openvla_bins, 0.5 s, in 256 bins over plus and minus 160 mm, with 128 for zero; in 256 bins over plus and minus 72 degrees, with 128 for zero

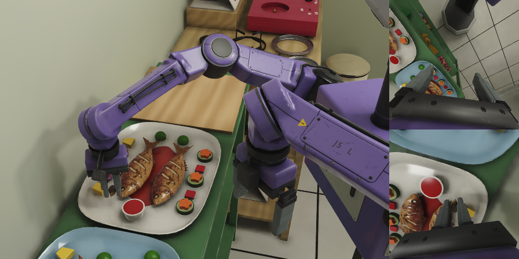R -205 150 1097, 1 79 61, -98 13 -14, 19. L 114 137 774, 0 80 60, 56 50 -66, 94. Base. Camera 844, 0 -79 -61

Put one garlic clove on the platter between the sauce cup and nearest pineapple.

128 149 141 128 128 129 48 128 128 128 128 128 128 255 128 128 128
